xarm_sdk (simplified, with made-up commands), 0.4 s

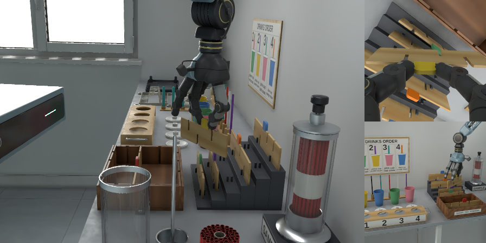R 497 383 1048, -2 3 -100, -67 74 3, 26, tips 0 -26 175, 30 100 174, 0 23 177, -30 100 174. Camera 531 -607 1323, -9 96 -28, 99 11 3
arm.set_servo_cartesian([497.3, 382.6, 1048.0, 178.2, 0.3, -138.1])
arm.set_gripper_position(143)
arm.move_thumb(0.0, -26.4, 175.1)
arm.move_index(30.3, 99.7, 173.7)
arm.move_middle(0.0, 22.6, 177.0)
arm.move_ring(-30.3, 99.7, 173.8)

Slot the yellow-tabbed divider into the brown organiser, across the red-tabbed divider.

arm.set_servo_cartesian([402.6, 350.4, 1040.8, 178.2, -0.2, -101.5])
arm.set_gripper_position(60)
arm.move_thumb(0.0, -7.8, 168.4)
arm.move_index(30.3, 95.6, 175.8)
arm.move_middle(0.0, -4.5, 166.0)
arm.move_ring(-30.3, 95.5, 175.9)
